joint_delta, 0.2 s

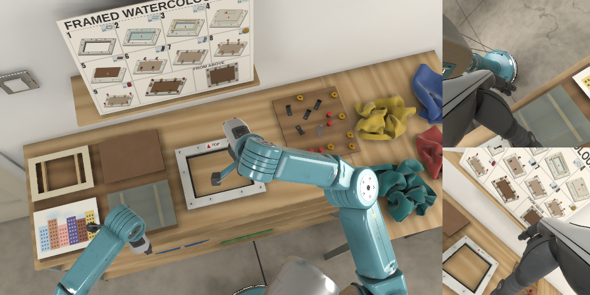R joints 131 -2 -58 65 67 -115 60, 518 22 1240, 0 0 -100, 100 0 0, 72, tips 15 -12 123, 16 105 124, 6 44 75. L joints 110 68 -80 120 103 -101 -118, 450 320 975, 59 4 -81, 79 14 59, 96, tips 15 12 123, 21 -106 124, 4 -106 125. Torso joints 206. Base. Camera 187 137 2159, 35 -9 -93, -25 -97 0

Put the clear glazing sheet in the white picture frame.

R502499501498500500499499t500500500i500500500m500499501 L525483468503497494448500 T499 B500500500
